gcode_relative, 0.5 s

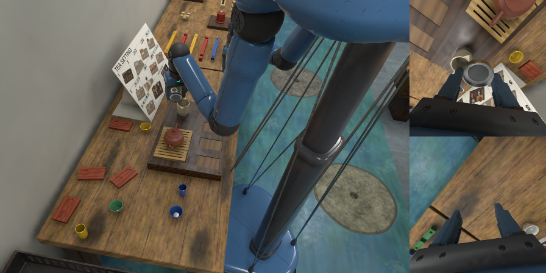R 508 -301 117, 0 0 -100, 0 100 0, 64. L 462 111 186, 15 -7 -99, 44 90 1, 57. Base. Camera -265 762 985, 44 -52 -73, -71 -70 8

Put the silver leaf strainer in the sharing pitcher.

T2 G91 G1 X7.1 Y-44.9 Z-33.4 A-0.3 B0.0 C1.8 S51.1
